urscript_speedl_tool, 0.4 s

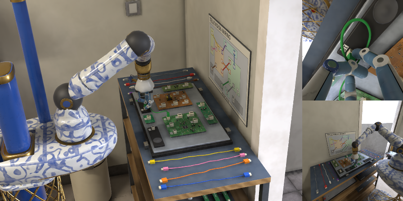R -89 995 1737, -1 100 2, 95 1 30, 10, tips 0 18 119, 10 2 147, -10 -1 147. Base. Camera 1053, -3 49 87, 100 6 0

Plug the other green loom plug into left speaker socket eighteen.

speedl(in_tool([0.000, 0.000, -0.002, 0.00, 0.00, 0.00]), a=5)
rq_move(206)
set_thumb([0.000, 0.028, -0.039])
set_index([0.050, 0.013, 0.011])
set_middle([-0.048, 0.010, 0.010])
set_base([0.000, 0.000, 0.000])
